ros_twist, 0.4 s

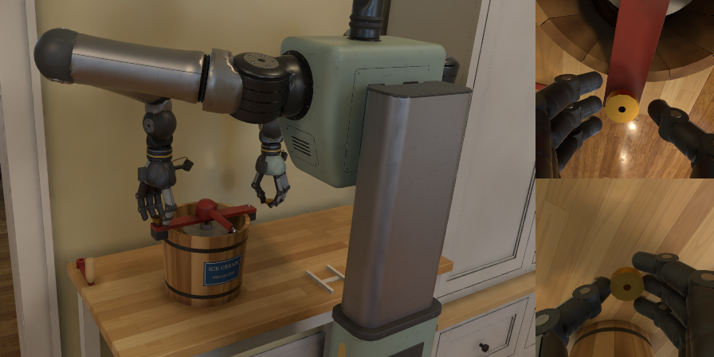R 501 -107 163, -3 -2 -100, -84 -53 4, 24, tips 0 -20 145, 23 15 146, 0 22 147, -23 14 146. L 380 299 234, 0 1 -100, -99 -13 0, 40, tips 0 30 145, 23 -28 146, 0 -28 147, -23 -28 147. Base. Camera -790 783 806, 78 -53 -35, -54 -84 6

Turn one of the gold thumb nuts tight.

right_twist: {linear: {x: -0.060, y: 0.071, z: 0.065}, angular: {x: -0.05, y: 0.03, z: 1.34}}
right_gripper: {position: 0.010}
right_thumb: {thumb_x: 0.000, thumb_y: 0.000, thumb_z: 0.000}
right_index: {index_x: 0.000, index_y: 0.000, index_z: 0.000}
right_middle: {middle_x: 0.000, middle_y: 0.000, middle_z: 0.000}
right_ring: {ring_x: 0.000, ring_y: 0.000, ring_z: 0.000}
left_twist: {linear: {x: 0.000, y: 0.001, z: 0.000}, angular: {x: 0.00, y: 0.00, z: 0.00}}
left_gripper: {position: 0.041}
left_thumb: {thumb_x: 0.000, thumb_y: 0.000, thumb_z: 0.000}
left_index: {index_x: 0.000, index_y: 0.000, index_z: 0.000}
left_middle: {middle_x: 0.000, middle_y: 0.000, middle_z: 0.000}
left_ring: {ring_x: 0.000, ring_y: 0.000, ring_z: 0.000}
cmd_vel: {linear: {x: 0.000, y: 0.000}, angular: {z: 0.000}}
